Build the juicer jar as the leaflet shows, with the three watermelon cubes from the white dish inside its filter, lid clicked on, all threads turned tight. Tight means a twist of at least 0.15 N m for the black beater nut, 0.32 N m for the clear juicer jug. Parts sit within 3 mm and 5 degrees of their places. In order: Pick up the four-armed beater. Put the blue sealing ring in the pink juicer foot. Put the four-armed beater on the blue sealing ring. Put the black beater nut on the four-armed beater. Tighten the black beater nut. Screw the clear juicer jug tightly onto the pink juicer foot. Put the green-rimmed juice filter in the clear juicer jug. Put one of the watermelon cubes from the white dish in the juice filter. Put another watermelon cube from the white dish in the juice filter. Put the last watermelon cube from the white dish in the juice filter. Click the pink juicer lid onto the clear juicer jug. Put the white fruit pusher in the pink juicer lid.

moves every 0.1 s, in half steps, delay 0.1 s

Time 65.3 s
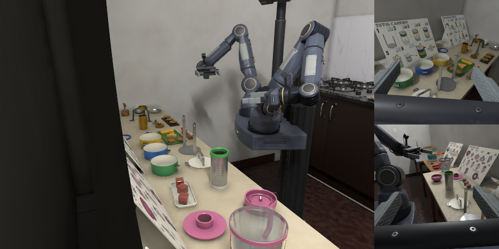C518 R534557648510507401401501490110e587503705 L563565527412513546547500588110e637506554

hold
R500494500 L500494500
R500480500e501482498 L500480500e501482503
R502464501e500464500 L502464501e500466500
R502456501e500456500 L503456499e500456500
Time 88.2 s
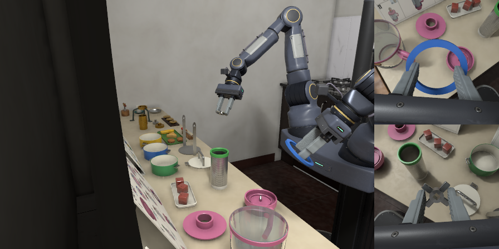C518 R538583532462576448419500559033e619489581 L576579420438577517528500596053e673489432

L499508506498500497500
L495520514497502492500
L488536524495502486500
L482550533493502480500
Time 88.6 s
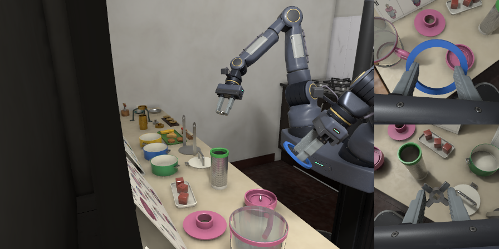C518 R538583532462576448419500559033e619489581 L574585424445582516529501596053e666488434

L480564543491504474500
L476574545488504471500
L476576548490504470500
L476574548490504470500
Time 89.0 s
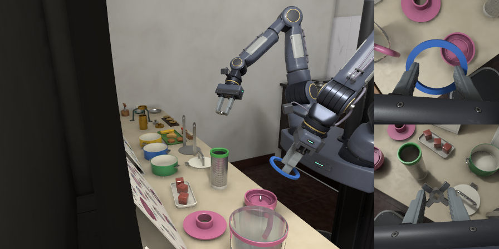C518 R538583532462576448419500559033e619489581 L569602434464593510532502595053e642488444

L478574547490504470500
L478574547490504470500
L478572547491506472500
L480568543492506473500
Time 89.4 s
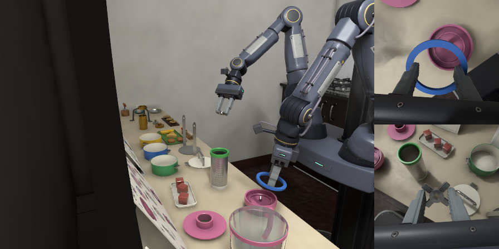C518 R538583533462576448419500559033e619489581 L563618444486599504536501593053e618497460

L485560536492504476500
L489548528493502480500
L493530518496502488500
L496516508500502493500
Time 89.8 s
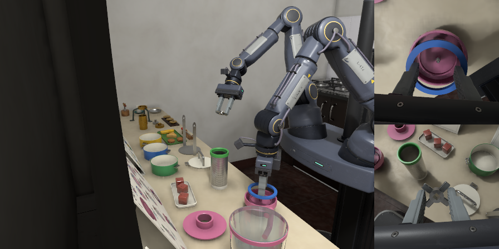C518 R538583533462576448419500559033e619489581 L561627449500600500538500593053e606507471

L500506503
hold
hold
hold
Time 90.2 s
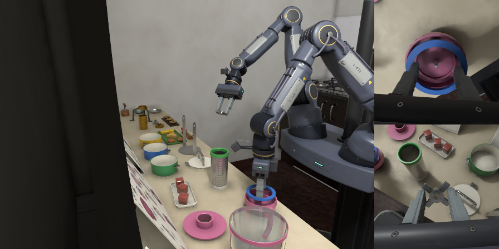C518 R538583533462576448419500559033e619489581 L561628450500600500538500593053e605508471

hold
L503498498
L503496498
L503496498
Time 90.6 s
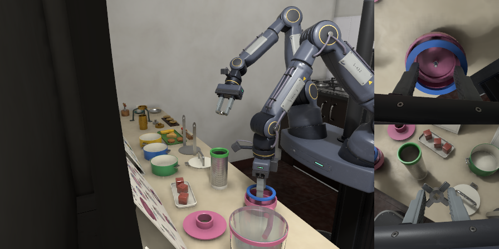C518 R538583533462576448419500559033e619489581 L561628449500600500538500593053e605508471

hold
hold
L502502499498500501500
L502508499
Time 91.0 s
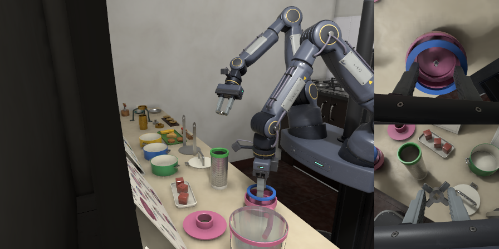C518 R538583533462576448419500559033e619489581 L561628449500600500538500593053e605508471

L500514500500500503500
L500518500500500503500
L502520499
L503520498
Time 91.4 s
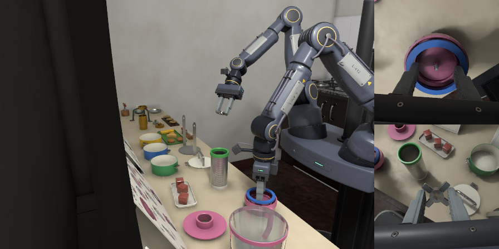C518 R538583533462576448419500559033e619489581 L561632449499600499538501593053e603510471

L503514500
L503510500
hold
hold
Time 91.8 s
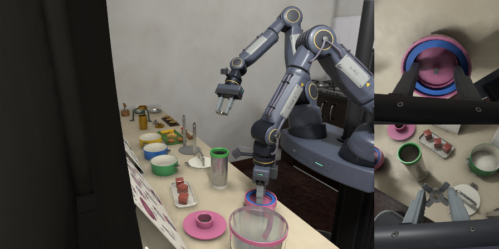C518 R538583533462576448419500559033e619489581 L561634449499600499538501593053e602511471

hold
L502498499500500500490
hold
hold
